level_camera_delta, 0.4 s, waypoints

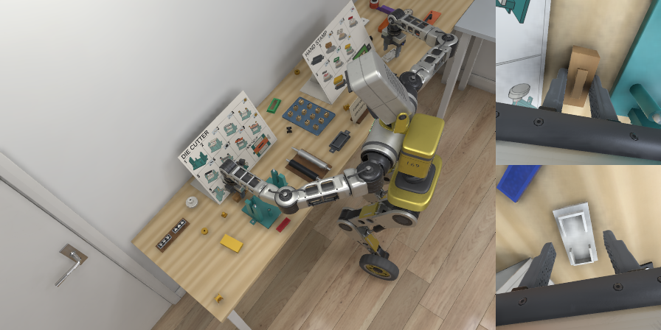R 447 1541 1594, -1 100 0, 61 0 -79, 64. L -329 1551 863, 0 100 -1, 77 0 -64, 29. Base. Camera 1576, -16 83 54, 98 18 0

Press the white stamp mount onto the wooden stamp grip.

R499519501500500500500 L500500500500500500494 B500500500
